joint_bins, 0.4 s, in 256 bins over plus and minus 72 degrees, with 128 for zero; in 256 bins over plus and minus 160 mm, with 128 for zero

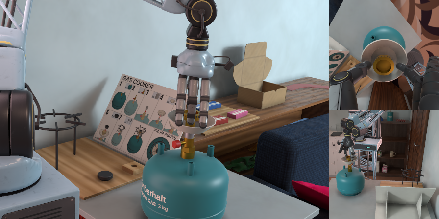R joints -66 48 -84 113 52 71 94, 625 86 1068, 0 0 -100, -66 -75 -1, 68, tips 0 -47 176, 30 118 163, 0 44 178, -30 120 161. Torso joints 501. Camera -215 -838 1454, 60 74 -30, 79 -61 7

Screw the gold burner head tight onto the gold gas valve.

132 114 142 128 114 117 66 112 128 128 128 128 128 128 128 128 128 128 129 127 128
